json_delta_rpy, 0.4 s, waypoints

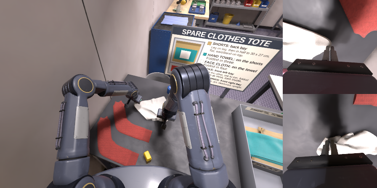R 487 -156 26, 26 -2 -96, 25 97 5, 7. L 627 41 39, 31 -10 -95, 51 85 8, 4. Base. Head 0 49. Camera 52 0 784, 66 0 -75, 0 -100 0

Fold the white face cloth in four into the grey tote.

{"right": {"position": {"x": -29.2, "y": 9.3, "z": -0.7}, "rotation": {"roll": 0.3, "pitch": 1.2, "yaw": -1.4}, "grip": 0.07}, "left": {"position": {"x": -7.6, "y": -8.5, "z": -0.4}, "rotation": {"roll": 1.4, "pitch": 0.4, "yaw": -4.2}, "grip": 0.00}, "base": {"forward": -0.1, "left": 0.1, "turn_left": 0.0}, "head": {"pan": 0.1, "tilt": -0.1}}
